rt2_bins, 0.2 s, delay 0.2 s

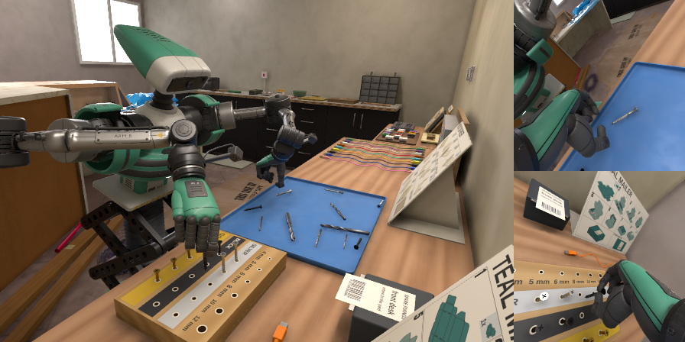R 552 -360 102, 3 -13 -99, 82 -57 10, 0, tips 18 36 106, 19 52 108, 7 44 66, -10 41 59, -22 41 54. L 437 152 43, 3 6 -100, 89 -45 0, 12, tips 17 -28 106, 17 -66 108, 6 -44 74, -10 -40 66, -22 -39 60. Base. Camera 862 -737 426, -46 83 -32, 87 49 4

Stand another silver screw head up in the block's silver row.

0 121 129 126 126 130 126 255 128 128 128 128 128 128 128 128 128 128 128 128 128 128 128 131 134 123 130 128 128 232 128 127 128 128 129 128 128 128 129 129 128 128 129 128 128 128 128 128
